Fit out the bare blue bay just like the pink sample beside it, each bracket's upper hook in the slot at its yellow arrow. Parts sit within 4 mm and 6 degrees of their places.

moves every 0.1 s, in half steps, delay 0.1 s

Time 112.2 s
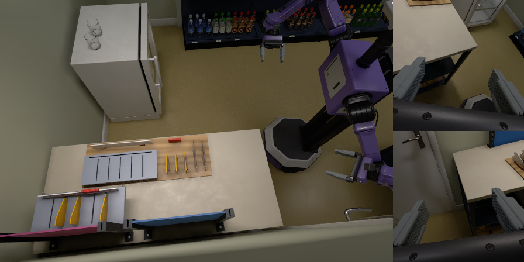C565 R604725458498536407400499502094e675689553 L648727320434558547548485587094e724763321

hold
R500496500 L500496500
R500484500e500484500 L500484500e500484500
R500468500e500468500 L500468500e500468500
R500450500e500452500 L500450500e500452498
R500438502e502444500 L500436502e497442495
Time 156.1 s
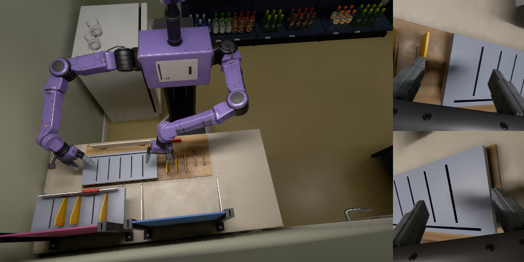C565 R361775328543585470410542491093e346705425 L448772334468587462408461490094e544704378

L443520512
L475510506
L494504501
hold
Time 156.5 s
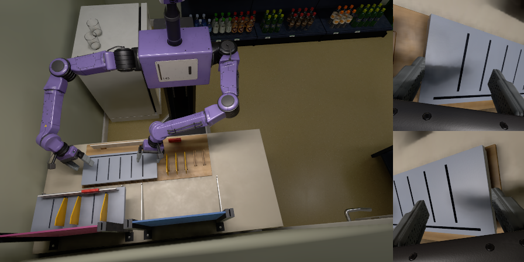C565 R361775328543585470410542491093e346705425 L440775336464585462410458490094e539707378

hold
hold
R500506500 L502506500
R502514500 L501514498
R503528497 L503530497
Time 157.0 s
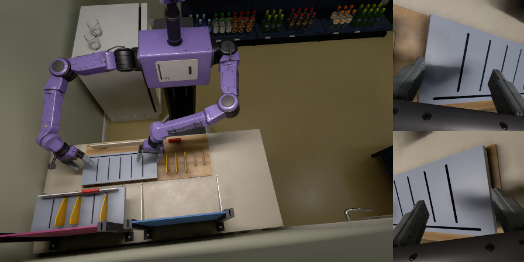C565 R361776328543585470410542491093e346705424 L440775336464585462410458490094e539708378

R505540497 L503542495
R503554497 L501556498
R504562499 L500562498
R502558500 L500558500
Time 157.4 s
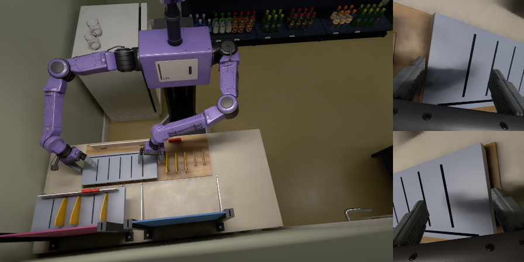C565 R362783327543585470410542491093e347702419 L441783335464585462410458490094e537713379

R502548500 L498548500
R506528500 L496530499
R511514501 L489514499
R517502502 L485504499
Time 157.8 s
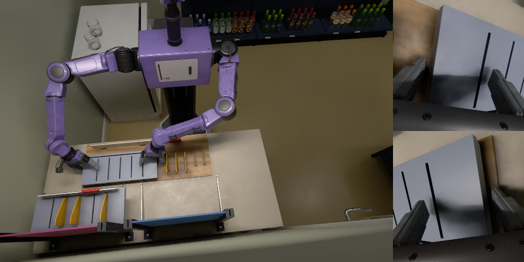C565 R363790327543585470410542491093e348701415 L440790335464585462410458490094e536716379

R519500503 L482500500
L485498499
R511498501
hold
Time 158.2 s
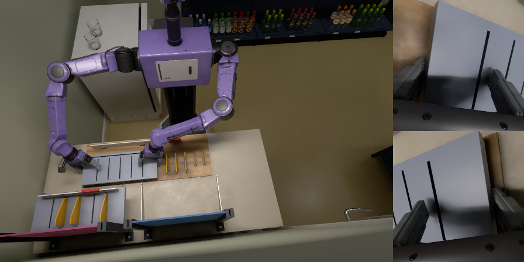C565 R364790327542586470409541491094e348701416 L439791335465586462409459490094e533717379

hold
R511498501
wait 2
R511492501 L490490502
R511484501 L490482502
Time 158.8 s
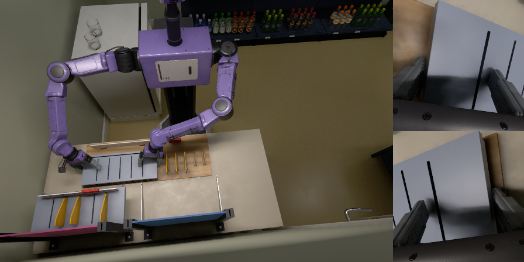C565 R364791327541586470409541491094e348701416 L439791335466586462409459490094e533717379

R511464501 L490462502
R513444503 L494442501
R521426503 L502424501
R536416503 L517414502
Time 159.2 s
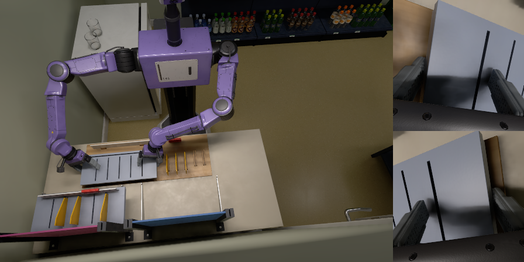C565 R364785327541586470409541491094e346702421 L439786334466586462409460490094e535712379

R563422503 L544422502
R591432502 L572432501
R614444503 L596446503
R629450503 L610450502
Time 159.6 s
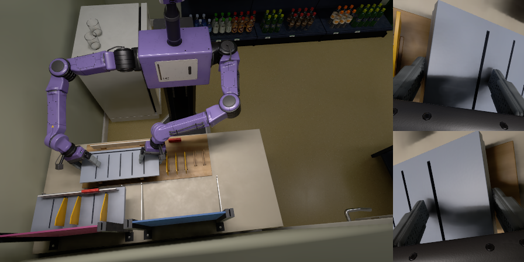C565 R373774327541586470409541492094e345706425 L447774335466586462409460490094e547705378

R635454504 L616454502
R635456506 L616456502
R635456506 L616456502
R635458506 L616456502
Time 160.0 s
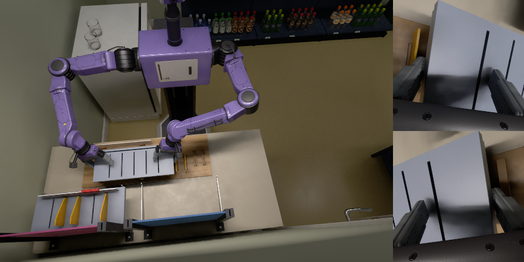C565 R391768327541586470409540492094e346703423 L465768334466586462409459489094e562702381

R635458506 L616456502
R635458506 L616456502
R636458508 L616456502
R635456506 L616458502
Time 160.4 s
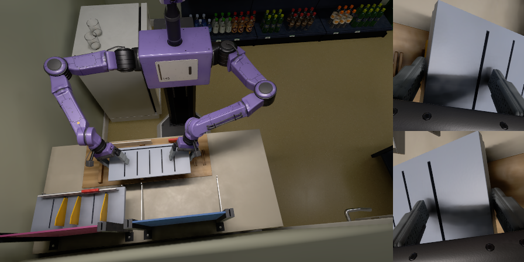C565 R414761327541586470409540492094e351690412 L488761334466586462409459489094e583697393

R632458502 L613458499
R627462495 L608460494
R613468480 L593466477
R597474459 L578472456
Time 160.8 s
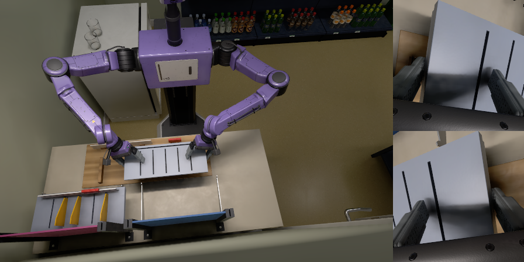C565 R434755326541586470409540492094e359680401 L508755334466586462409459489094e595696404

R574482434 L555482431
R556488410 L535488409
R539494391 L520494390
R530498381 L509498378
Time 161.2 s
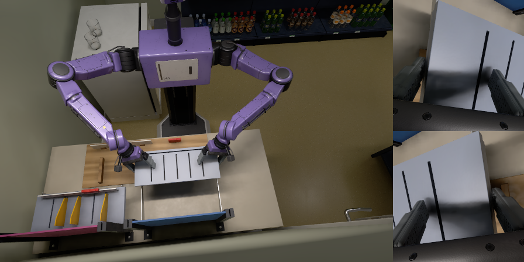C565 R444753315541586470409541492094e370678389 L519753322465586462409459489094e594696403

R525500376 L506500375
R523500377 L504500375
R523500385 L502500384
R521500400 L500500399
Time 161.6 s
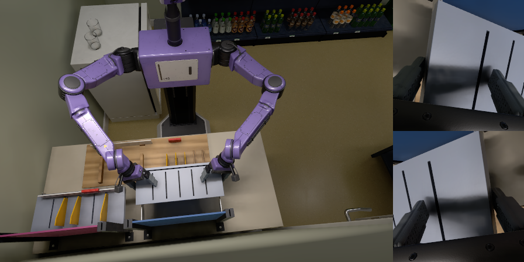C565 R447754294541586471409541492094e383684377 L521754301465586463409459490094e582698392

R517500434 L498500433
R514500466 L493498465
hold
hold
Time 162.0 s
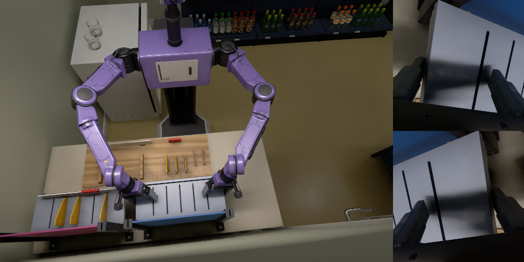C565 R448755282542586471409541492094e390688373 L523755290465586463409459490094e575700387

L490492502499502502500
L490494500
hold
hold
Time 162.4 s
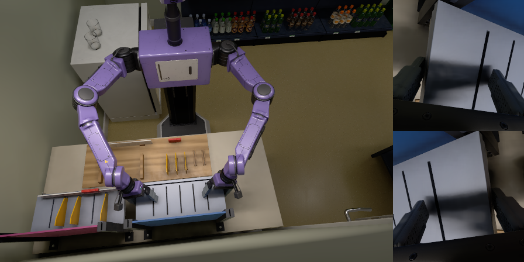C565 R448755282541586470409541492094e390688373 L523755290465586462409459490094e575700387

R509494504
hold
R509498504497498497500 L490496502497502503500
R509504502495498497500 L490504500495502503500
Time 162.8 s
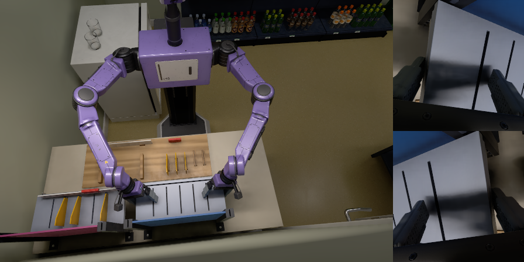C565 R448755282541586470409541492094e390688373 L523755289465586462409459490094e575700387

R511512501493500498500 L489514499493502504500
R511520501493500498500 L489522499492502502500
R511524501493500498500 L489524499
R509522504 L490524500
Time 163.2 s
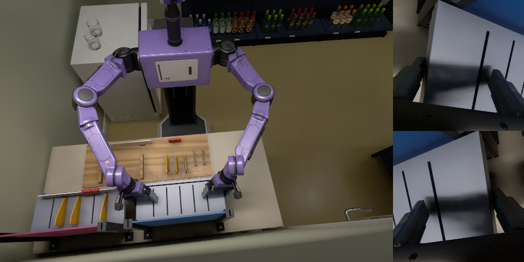C565 R448758282541585467409541491094e389690373 L523759289465585460409459491094e576702388

R509518504 L490518500497502503500
R509512504499498496500 L490512502
R507508502 L492506502
R500502502 L499500502
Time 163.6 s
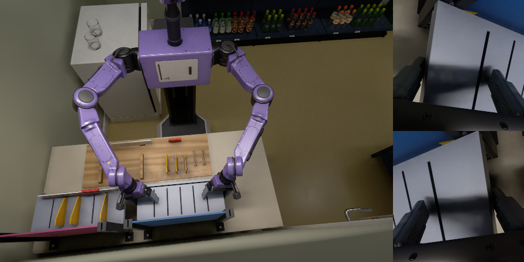C565 R448762282541584466409541490094e389691372 L523762289465584459409459492094e576704387

R492498502 L505498505
R484498500 L516498504
R479498499 L519498503
L515500502
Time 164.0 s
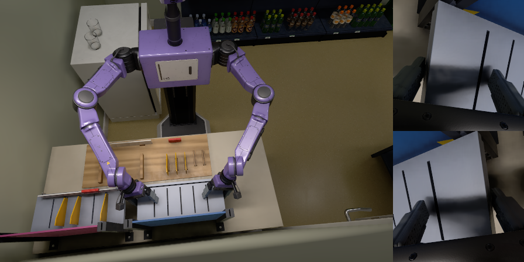C565 R447762282543584466410542490093e387692373 L524762289464584458410458493094e577704388

hold
hold
R498500500
hold
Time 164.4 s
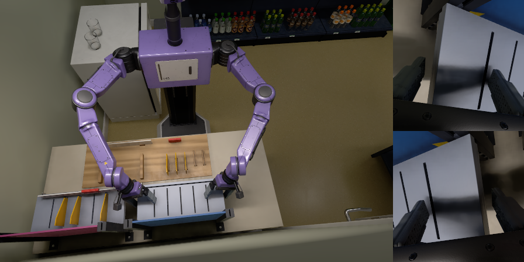C565 R445762282543584466410542490093e387692373 L525763289464584459410458493094e577704389

R498496500 L500496500
R500482502 L500482502
R499464504 L499466504
R496444516498496500500 L500446516500504500500
R491434529496490501494e471460524 L497436530498510499494
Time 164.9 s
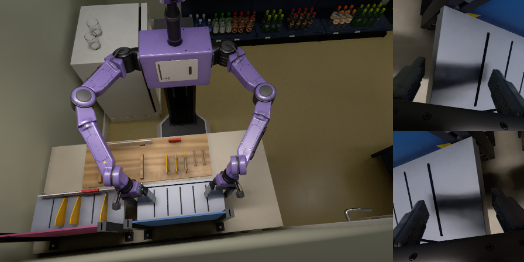C565 R445757282543584466410542489093e386690374 L525758290464584459410458493094e579702389

R484440551492478502500e451462537 L493442553495520495500
R478456569488468501494 L490456575494530493496
R471470583486460501500 L488472592492538492500
R468478588484456502494 L488478600491542490495
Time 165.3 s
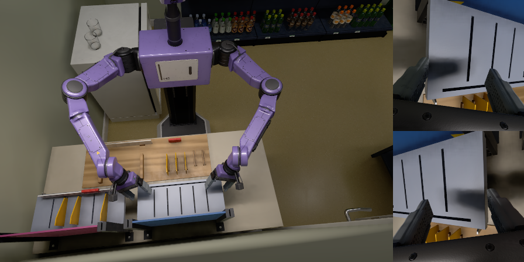C565 R442749292547582468412540473081e376685381 L524750301461583461408461508084e586698395

R467480591484454502500 L487484604491544490500
R467482593484454502495 L485486607491544490495
R468482595484452502500 L478494604491546490500e543504547
R468484595484452502494 L471500600491546490495
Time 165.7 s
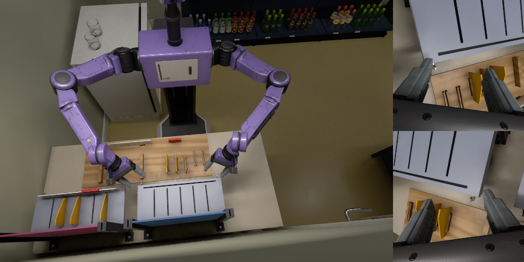C565 R436746307554580473422535448070e363686392 L522747318457584466411468533074e595696404

R466488595484452502500 L461508592491546490500
R465494593484454502494 L451516586491546490495
R465500591484454502500 L440526581491546490500
R465508591484454502495 L434532576491546490495
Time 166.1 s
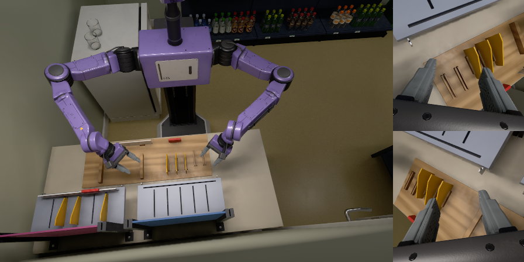C565 R431744323559578480439528426058e354690404 L514749333454585473421475557064e598697407

R465518591484452502500 L430536573491546490500
R465526591484452502494 L430536573489544490495
R467530591484452504500 L430536573490544492500
R467532591484454504495 L430534573490544492496
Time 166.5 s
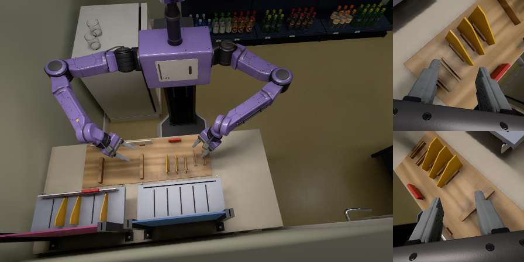C565 R425747338562577489461519410047e348698416 L503756345453586480438484576054e596698405

R465532593484454502500 L430534573491544490500
R465534591484452502494 L430534573491546490495
R463534592484452502500 L429536571491546490500
R464534589484454504495 L429536571489546490495
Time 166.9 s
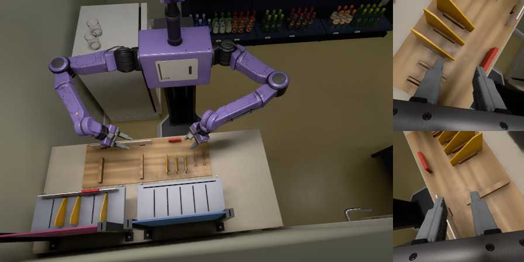C565 R420753353563578498486509401036e345706428 L491761357454588488459491591045e591698399

R465532585484458504500 L431536571489544490500
R471530573486462503500 L433534570489542490500
R480522550492472502500 L445530561492536492500
R488516528 L456522546494528493500
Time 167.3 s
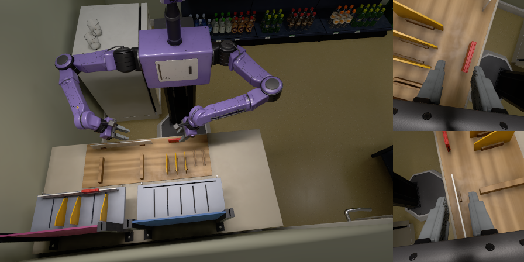C565 R415757366562579505507500400031e345713439 L480767369457590493482499598040e582698392

L474514527497518497500
L488508511500508498497
hold
L500500502
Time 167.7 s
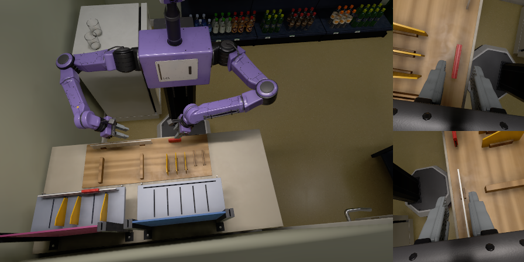C565 R414758367561579506510500401031e345713440 L476769372458591496490500599037e579698390

hold
hold
hold
hold
R487518499500500506500
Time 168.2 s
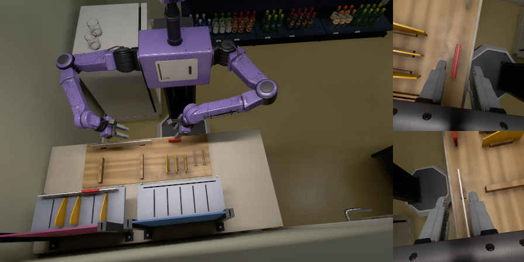C565 R414758367561579507510500401031e345713439 L476769372458591496490500599037e579698390

R470538497499500513500
R447566495497500521500
R432586492497500528500
R428602493497500530500
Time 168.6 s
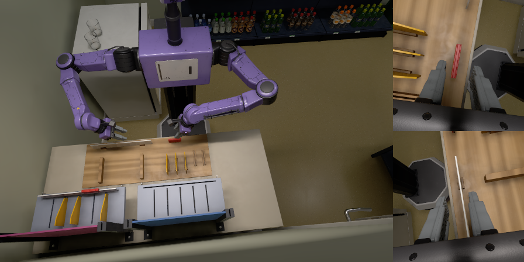C565 R407767366553584506510500400031e345713440 L476769372458591496489500599037e579698390

R436604493497500528495
R456594497499500519500
R477576498499500511493
R491554498
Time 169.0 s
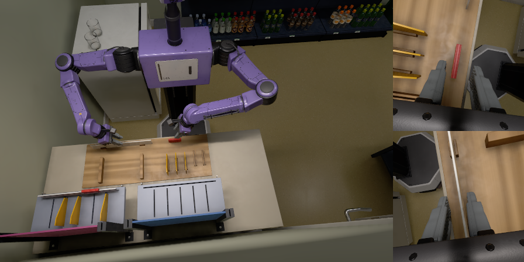C565 R399784365543590505510501401023e345712438 L476769372458591496489500599037e579698390

R498536499
R500520500
hold
hold
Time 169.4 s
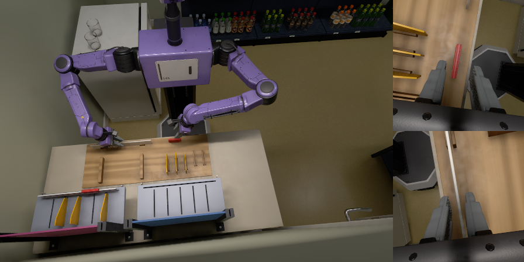C565 R398788365542591505510500401023e345711436 L476769372458591496489500599037e579698390

R500500500500500500477
hold
hold
hold
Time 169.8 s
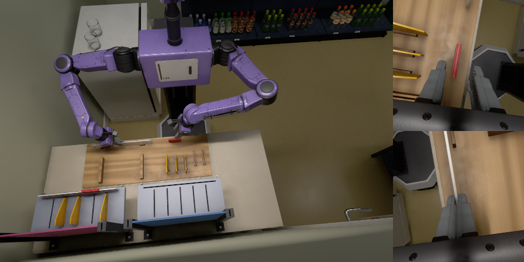C565 R398788365542591505510500401003e345711436 L476769372458591496489500599037e579698390

hold
hold
R500482502
R502464501
R509440496
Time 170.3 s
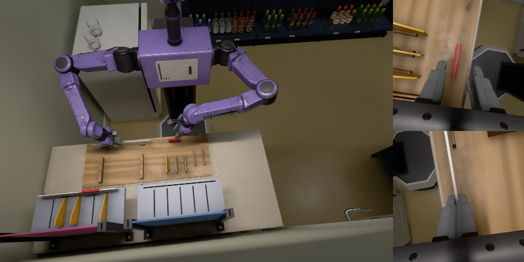C565 R398786365542591505510500401003e345711437 L476769372458591496489500599037e579698390

R522426488
R547422474
R571430462
R592440448
